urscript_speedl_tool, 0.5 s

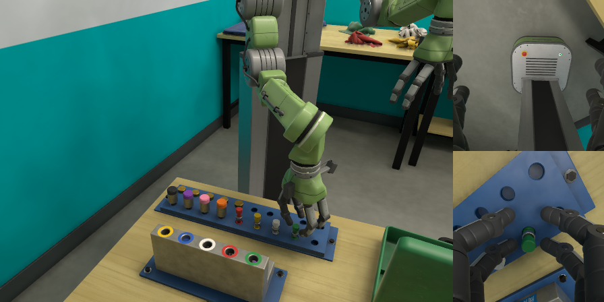R 170 540 581, 8 100 5, 55 0 -83, 24, tips 18 -20 146, 18 20 147, -18 20 146, -18 -20 147. L 476 312 773, 0 100 0, -92 0 -39, 126, tips 18 74 147, 18 -74 147, -18 -74 147, -18 74 147. Base. Camera 595, 0 51 86, 100 1 0

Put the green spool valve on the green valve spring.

speedl(in_tool([0.002, -0.002, 0.002, 0.01, 0.00, -0.03]), a=5) # right
rq_move(240) # right
set_thumb([0.000, 0.015, -0.001]) # right
set_index([0.000, -0.019, 0.000]) # right
set_middle([0.000, -0.016, 0.000]) # right
set_ring([0.000, 0.016, 0.000]) # right
speedl(in_tool([0.000, 0.000, 0.000, 0.00, 0.00, 0.00]), a=5) # left
rq_move(0) # left
set_thumb([0.000, 0.000, 0.000]) # left
set_index([0.000, 0.000, 0.000]) # left
set_middle([0.000, 0.000, 0.000]) # left
set_ring([0.000, 0.000, 0.000]) # left
set_base([0.000, 0.000, 0.000])
